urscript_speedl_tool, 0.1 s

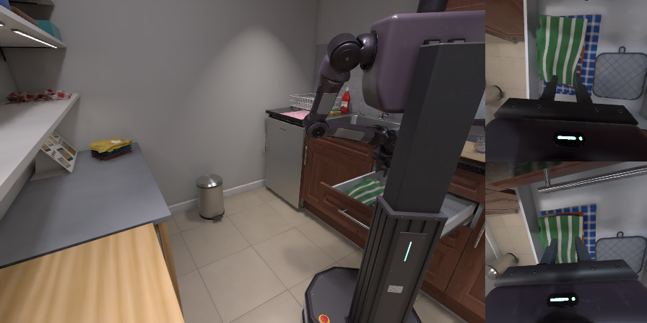R 825 519 1131, 1 97 24, 46 21 -87, 34. L 690 518 1058, 16 93 32, 46 21 -86, 34. Base. Camera 1356, -1 39 92, 100 2 0

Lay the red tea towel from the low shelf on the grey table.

speedl(in_tool([0.011, -0.021, -0.088, 0.00, 0.00, 0.00]), a=5) # right
rq_move(175) # right
speedl(in_tool([0.028, -0.021, -0.086, 0.00, 0.00, 0.00]), a=5) # left
rq_move(176) # left
set_base([0.000, 0.000, 0.00])
